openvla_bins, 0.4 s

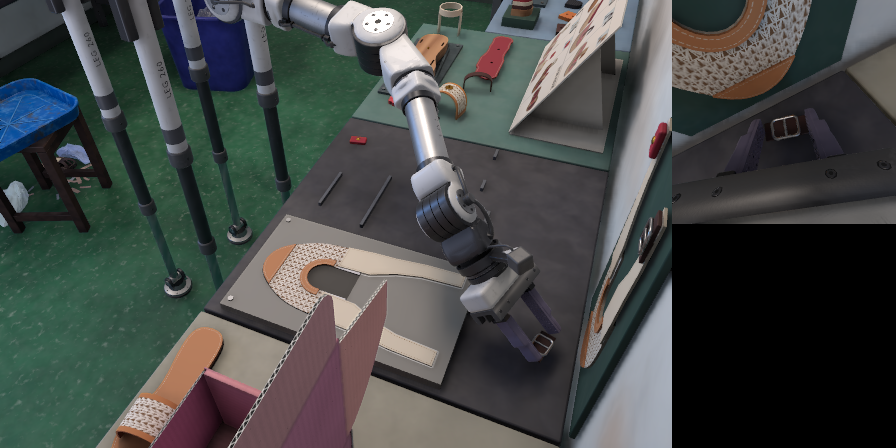R 288 161 769, 61 79 6, -66 55 -51, 48. Base. Camera 1485, -5 -72 -69

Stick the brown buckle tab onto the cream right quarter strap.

102 116 115 131 165 164 93 128 128 128
